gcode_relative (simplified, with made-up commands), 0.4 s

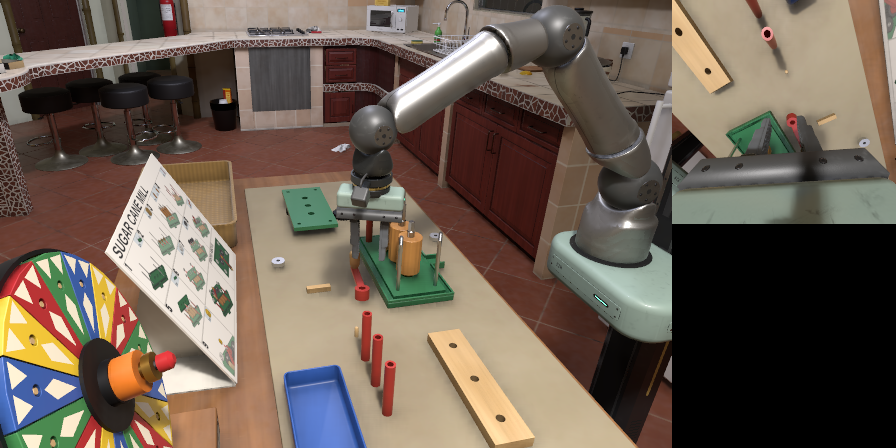R 621 66 154, -1 0 -100, 92 -38 0, 36. Base. Camera 848 803 592, -20 -87 -45, -98 22 1

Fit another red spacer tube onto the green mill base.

G91 G1 X26.5 Y89.1 Z-13.4
